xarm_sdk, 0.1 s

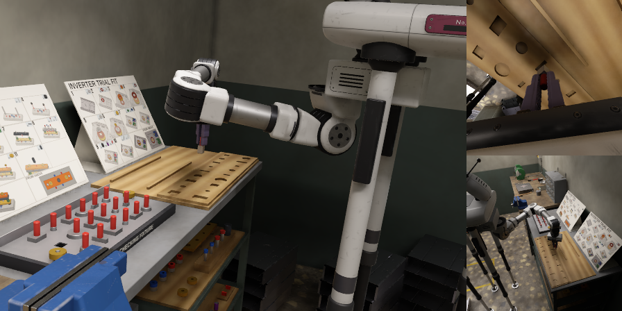R 664 -112 976, 1 -1 -100, 93 -36 1, 11. Camera -30 1107 1294, 42 -87 -25, -89 -45 9
arm.set_servo_cartesian([664.3, -111.9, 975.6, 179.3, 0.4, 68.8])
arm.set_gripper_position(85)

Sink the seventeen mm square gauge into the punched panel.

arm.set_servo_cartesian([657.6, -55.5, 975.5, 179.6, 0.3, 68.8])
arm.set_gripper_position(0)
